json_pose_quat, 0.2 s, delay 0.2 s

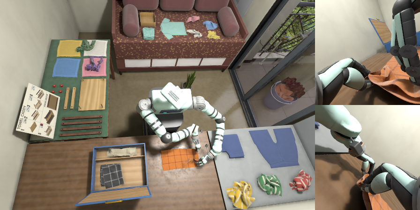R 429 226 60, 36 4 -93, 92 10 37, 0, tips 11 33 105, 15 43 105, 4 41 105. L 531 216 31, 5 -64 -76, -75 48 -46, 2, tips 13 -32 104, 19 -47 106, 3 -46 106. Base. Camera 722 -301 1580, -44 13 -89, 11 99 9
{"right": {"position": [0.429, 0.226, 0.060], "rotation": [0.124, 0.655, 0.732, 0.140], "gripper": 0.000, "thumb": [0.011, 0.033, 0.105], "index": [0.015, 0.043, 0.105], "middle": [0.004, 0.041, 0.105]}, "left": {"position": [0.531, 0.216, 0.031], "rotation": [0.117, 0.393, -0.853, 0.324], "gripper": 0.002, "thumb": [0.013, -0.032, 0.104], "index": [0.019, -0.047, 0.106], "middle": [0.003, -0.046, 0.106]}, "base": [0.000, 0.000, 0.000]}

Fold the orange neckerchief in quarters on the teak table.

{"right": {"position": [0.427, 0.227, 0.060], "thumb": [0.014, 0.052, 0.097], "index": [0.016, 0.031, 0.101], "middle": [0.004, 0.036, 0.102]}, "left": {"position": [0.541, 0.221, 0.033], "rotation": [0.115, 0.392, -0.854, 0.323], "gripper": 0.037, "thumb": [0.013, -0.015, 0.104], "index": [0.018, -0.064, 0.105], "middle": [0.004, -0.064, 0.105]}}
